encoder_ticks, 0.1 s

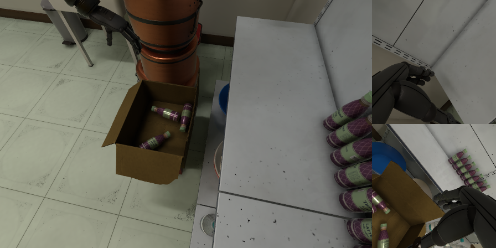R joints 97 17 -10 114 -124 -57 32, 38 -545 840, 0 0 -100, 100 0 0, 81, tips 13 -10 103, 18 89 104, 3 90 105, -11 90 102. L joints -40 34 -4 122 92 -33 -68, 427 -46 906, 0 0 -100, -100 0 0, 81, tips 13 10 103, 18 -89 104, 3 -89 105, -11 -90 102. Torso joints 44. Camera 322 -978 1191, -10 48 -87, 98 20 0
3148,2244,1936,3349,632,1400,2409,81,13,-10,103,18,89,104,3,90,105,-11,90,102,1590,2439,1998,3439,3090,1672,1271,81,13,10,103,18,-89,104,3,-89,105,-11,-90,102,44

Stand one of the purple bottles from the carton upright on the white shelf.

3149,2236,1936,3349,626,1395,2419,81,13,-10,103,18,89,104,3,90,105,-11,90,102,1590,2431,2001,3437,3106,1668,1252,81,13,10,103,18,-89,104,3,-89,105,-11,-90,102,24
